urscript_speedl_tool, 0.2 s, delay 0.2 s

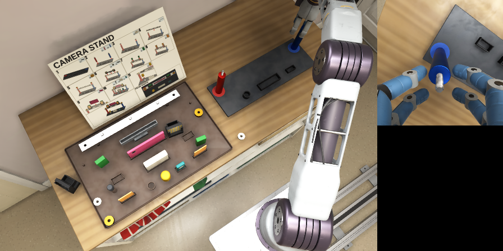R 426 963 749, -1 100 0, -40 0 -92, 34, tips 18 -25 147, 18 25 147, -18 25 146, -18 -24 146. Camera 1097, 0 94 34, 100 0 0

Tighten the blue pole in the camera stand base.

speedl(in_tool([0.004, -0.002, 0.000, 0.00, 0.00, 0.15]), a=5)
rq_move(237)
set_thumb([0.000, 0.005, 0.002])
set_index([0.000, 0.005, 0.002])
set_middle([0.000, -0.001, 0.000])
set_ring([0.000, 0.001, 0.000])
